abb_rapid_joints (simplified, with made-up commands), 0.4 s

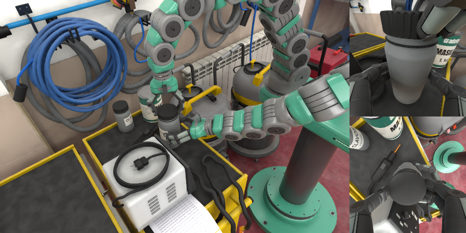R joints 15 11 -7 16 11 27 -165, 657 -286 992, 0 0 -100, -91 42 0, 67, tips 0 -44 145, 12 41 146, -12 40 147. L joints -46 14 29 28 136 11 -112, 651 -276 899, 55 -77 -32, -81 -58 0, 71, tips 0 46 145, 12 -42 146, -12 -42 146. Camera 959 300 1546, -37 -65 -67, -83 55 -9
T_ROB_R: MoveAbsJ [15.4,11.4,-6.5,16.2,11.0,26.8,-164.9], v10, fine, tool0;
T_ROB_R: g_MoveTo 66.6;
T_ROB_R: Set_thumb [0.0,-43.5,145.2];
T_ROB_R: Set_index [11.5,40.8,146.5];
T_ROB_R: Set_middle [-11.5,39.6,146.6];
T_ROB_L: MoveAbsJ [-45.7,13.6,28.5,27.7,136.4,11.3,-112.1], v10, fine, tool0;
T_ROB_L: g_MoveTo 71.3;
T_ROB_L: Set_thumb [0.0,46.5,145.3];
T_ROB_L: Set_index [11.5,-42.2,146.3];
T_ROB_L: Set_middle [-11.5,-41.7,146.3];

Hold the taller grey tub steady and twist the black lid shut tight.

T_ROB_R: MoveAbsJ [15.9,11.4,-7.1,16.6,12.0,26.2,-156.6], v20, fine, tool0;
T_ROB_R: g_MoveTo 52.1;
T_ROB_R: Set_thumb [0.0,-6.9,136.3];
T_ROB_R: Set_index [11.5,11.9,140.5];
T_ROB_R: Set_middle [-11.5,11.7,140.6];
T_ROB_L: MoveAbsJ [-45.7,13.6,28.5,27.7,136.3,11.3,-112.1], v10, fine, tool0;
T_ROB_L: g_MoveTo 56.3;
T_ROB_L: Set_thumb [0.0,10.8,137.5];
T_ROB_L: Set_index [11.5,-13.0,140.4];
T_ROB_L: Set_middle [-11.5,-12.6,140.3];
